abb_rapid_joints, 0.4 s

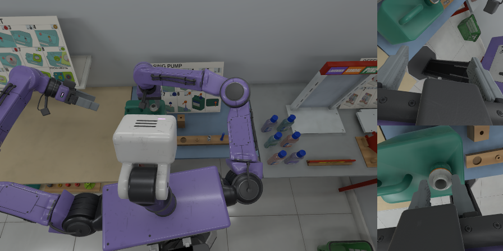R joints 116 11 69 82 -33 -95 101, 505 15 281, 0 0 -100, -15 -99 -1, 35. L joints 146 60 40 94 12 -98 -4, 470 230 410, -14 -73 -67, -75 -36 55, 94. Torso joints 798. Base. Camera -22 -57 1096, 43 -8 -90, -18 -98 0
T_ROB_R: MoveAbsJ [116.4,10.6,69.5,81.7,-33.0,-95.5,101.3], vmax, fine, tool0;
T_ROB_R: g_MoveTo 35.4;
T_ROB_L: MoveAbsJ [146.1,59.5,40.1,94.1,12.0,-97.6,-4.0], vmax, fine, tool0;
T_ROB_L: g_MoveTo 94.0;
Set_torso [798.4];
Set_base [0.0,0.0,0.0];

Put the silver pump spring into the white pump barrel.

T_ROB_R: MoveAbsJ [118.8,16.8,70.0,87.3,-32.2,-97.3,101.7], vmax, fine, tool0;
T_ROB_L: MoveAbsJ [146.2,59.5,40.1,94.3,11.9,-97.4,-4.0], vmax, fine, tool0;
